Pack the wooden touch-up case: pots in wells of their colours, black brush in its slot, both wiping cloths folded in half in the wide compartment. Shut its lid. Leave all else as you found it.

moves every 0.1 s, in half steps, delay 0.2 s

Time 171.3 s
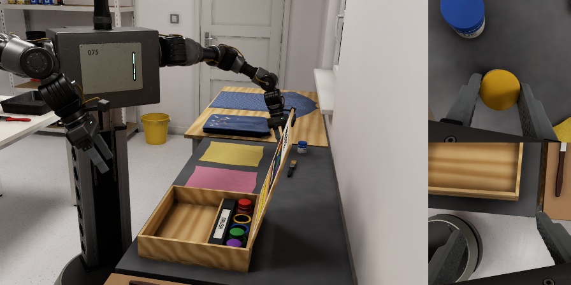C520 R431611498547588506510501401080e340526497 L585668705525593473427500432041e513573730

L495412486
L487420463500502500500
L479440435500506500500
L471466410498508500500e496500502
L466486396498508500500
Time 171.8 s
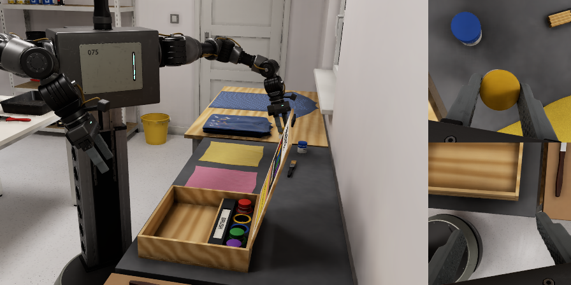C520 R431611498547588506510501401080e340526497 L584650702525593473427500432041e510564734

L463496391498508500500
L461498391500508500500
L461498391500510500500
L461498391500510500500e540510471
L461496391500508500500
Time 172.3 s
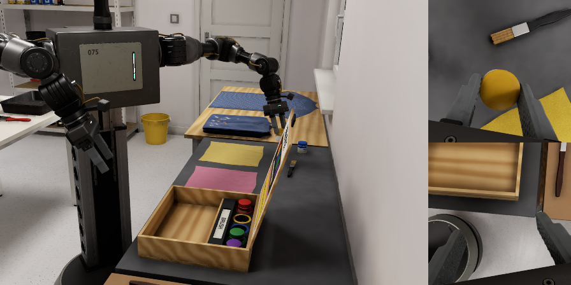C520 R431611498547588505510501401080e340526497 L575646676523593471422500437041e512564732

L461496391498508500500
L461498391498508502500
L463498391500508502500
L461498391500508500500
L461498393500510500500
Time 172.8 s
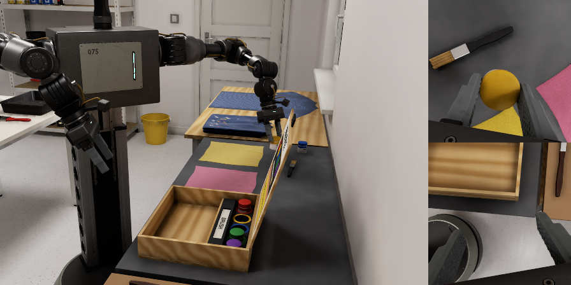C520 R432611498547588505510501401080e340526497 L565645648521593469418500443041e525564722

L461496393498510500500
L461496391500508500500
L461498391500508500500
L461498391500508500500
L463496391500508500500
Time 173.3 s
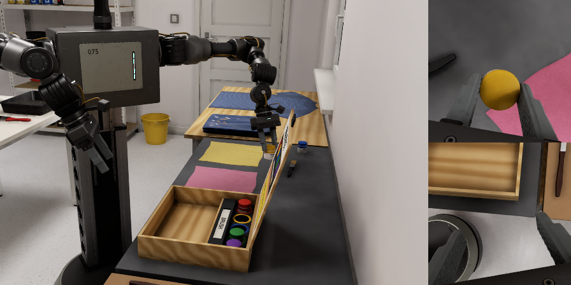C520 R431611498547588505510501401080e341526497 L556645620519593468414500449041e543560700

L461496393500508500500
L461496391498508500500e532482371
L461496391498508500500
L461496393500508500500
L459498393500510500500
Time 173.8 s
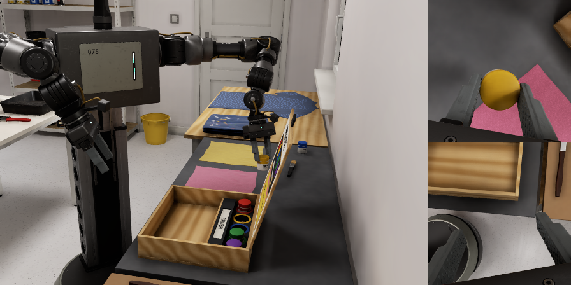C520 R432611498547588505510501401080e340526497 L546645592517593467411500455041e555557669

L458500395500510500500
L458500397500508500500
L456502401e479496385
L456504405498500500500e473494392
L457504407498498500500e468496396
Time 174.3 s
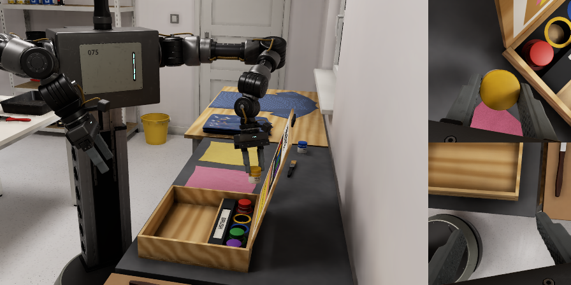C520 R432611498547588505510501401080e340526497 L536645565514593466407500462041e554555637

L457504409500496500500e462504401
L457504417500496500500e461506409
L462504429
L472504448
L481502465498498500500
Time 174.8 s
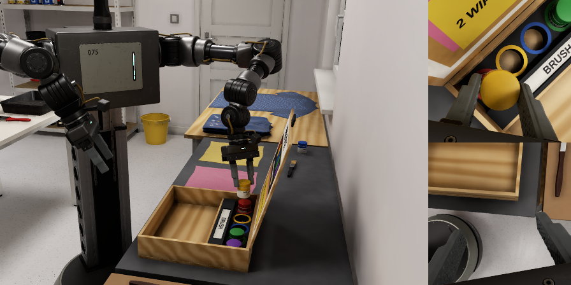C520 R431611498547588505510501401080e340526497 L525646541514593467408500461041e546555610

L491500485
hold
hold
hold
hold
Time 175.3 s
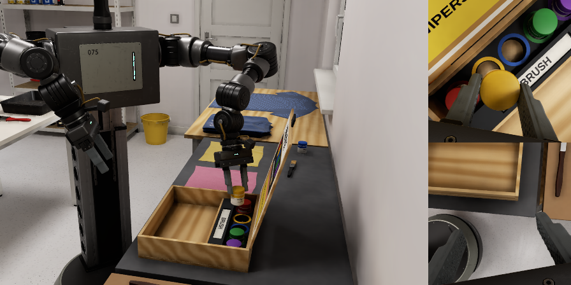C520 R431611498547588506510501401080e340526497 L520647533515593466409500460041e541556602

L510516497502500500500
L520534494
L522542494
L518540495
L510538497
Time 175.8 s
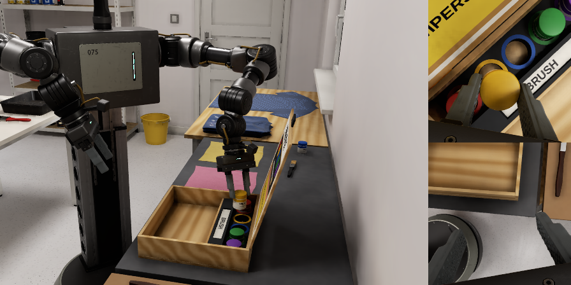C520 R431611498547588506510501401080e340526497 L523651532515593467409500460041e541558602

L502534500
L500534502
L500532502e493514492
L500532502e493514492
L500526500
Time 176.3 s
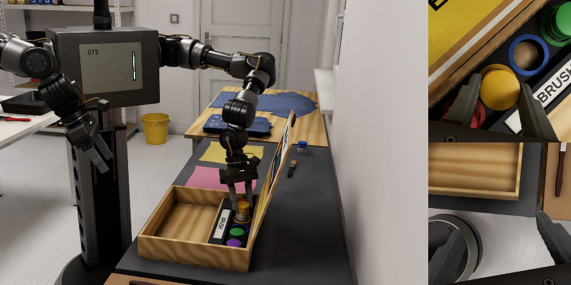C520 R431611498547588506510501401080e340526497 L525661532515593467409500459041e541565602

L500518500
hold
hold
hold
L498498502502500500515
L500498502502500500506
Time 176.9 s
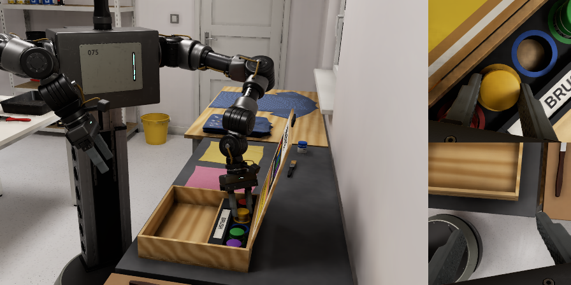C520 R431611498547588506510501401080e340526497 L525666532515593467409500460041e540568601

L500498500
hold
hold
L500498500
L500486500
L500464500
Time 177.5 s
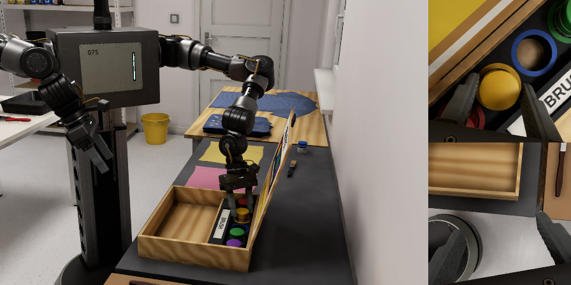C520 R431611498547588506510501401080e340526497 L525665532515593468409501460047e540568600

L500438500
L500418502
L501420518498502500523e518444525
L505442544498504500500
L508468572498504500500
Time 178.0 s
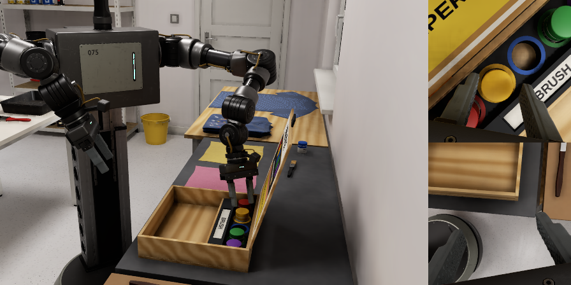C520 R431611498547588506510501401080e340526497 L525654532515593467409500460047e541561602

L512488597498506500500
L515496611496506498500
L513498617496508498500
L513498617496508500500e532500624
L513498615496508500500
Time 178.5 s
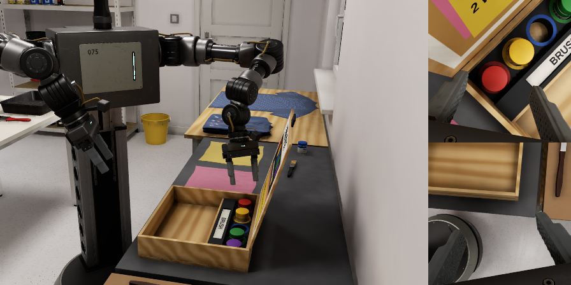C520 R432611498547588506510501401080e340526497 L527646551514592464407500464070e550555621

L513498615494506500500
L513498615494506500500
L517498615496506500500
L523498617496508498500
L531498614
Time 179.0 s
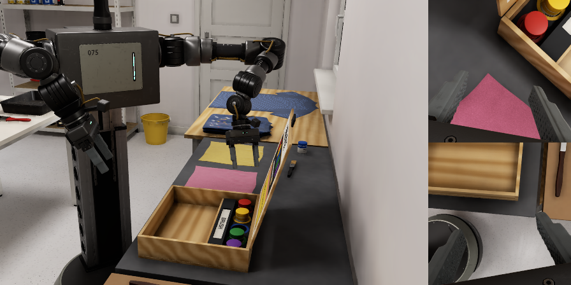C520 R431611498547588506510501401080e340526497 L530645581512590459405499469070e556558656

L537500611498502500500
L543502609500494502500
L551502608504484506500
L556502606508478505500e439506597
L562504601508474505500e444506577
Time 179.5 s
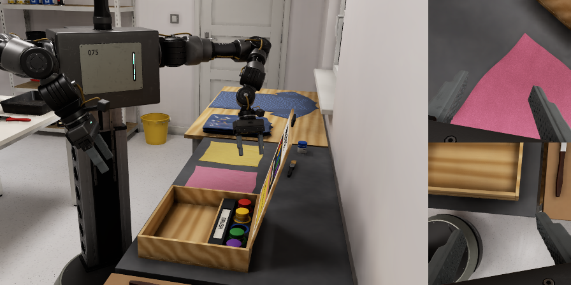C520 R431611498547588506510501401080e340526497 L539645610511589456404498472070e545560697

L568506599508474505500e449506562
L572506599511474507500e458506549
L576504596508474505500
L576506596508474505500
L574506597510476505500
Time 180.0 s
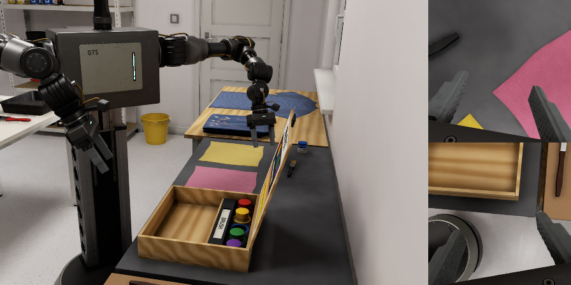C520 R431611498547588506510501401080e340526497 L555646636514593466412496452070e531562717

L574504595510474505500
L572504595510474505500e492500507
L574506595508474505500
L574506595508476505500
L574506597510476505500
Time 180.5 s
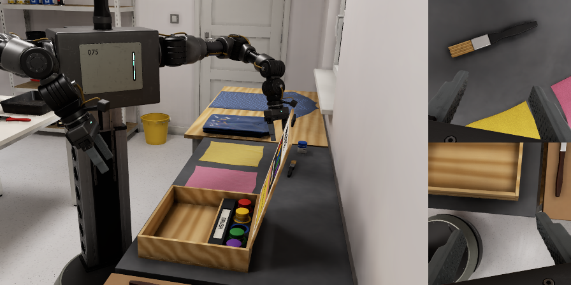C520 R431611498547588506510501401080e340526497 L574647661516596476426496433070e526561722

L574504597510474505500
L573504593510474505500e530498470
L569504589508476503500e530502468
L560504578508480503500e535504463
L547502561508484503500e533498461
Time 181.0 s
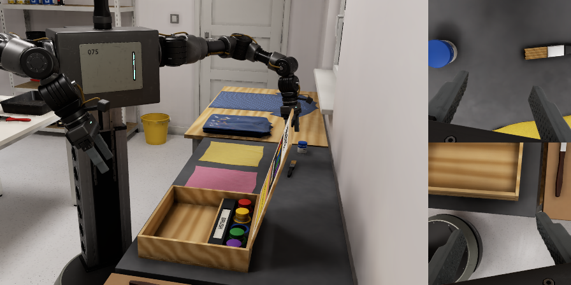C520 R431611498547588505510501401080e340526497 L593648686514598487443497418070e530559718

L531502538506490502500
L520500523504494500500
L513500517502494500500
L509500511
L504500506
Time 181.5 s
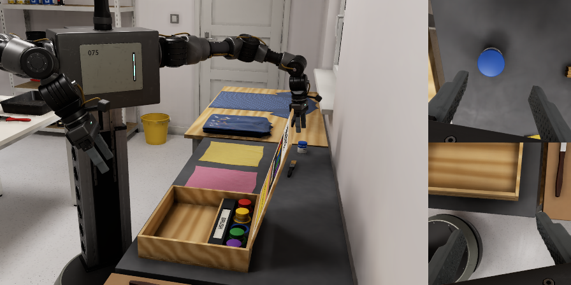C520 R432611498547588506510501401080e340526497 L603649700513599493453500412070e536559710

L502500502
hold
hold
L502520500500498500500
L504542500500494500500
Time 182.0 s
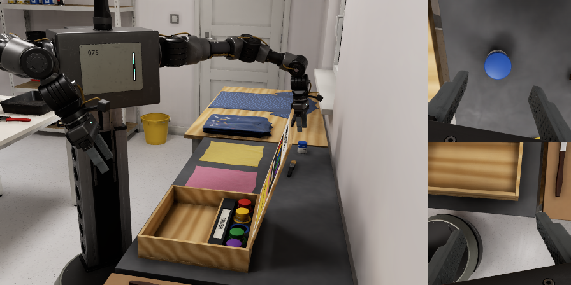C520 R431611498547588506510501401080e340526497 L604649701513599494455500411070e537559709

L508558499500492500500
L510562497500492500500
L508558497500494500500
L506548500500494498500
L502532500
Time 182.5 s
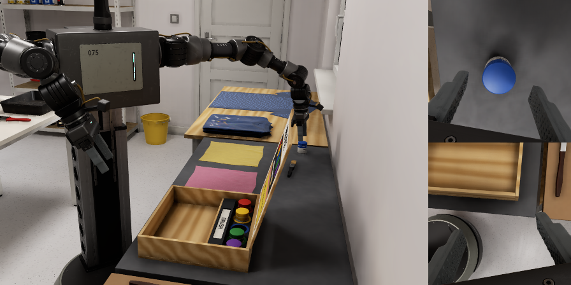C520 R432611498547588505510501401080e340526497 L606660701513599494459500409070e541561703

L500518500500498500466
L500508500
hold
hold
hold
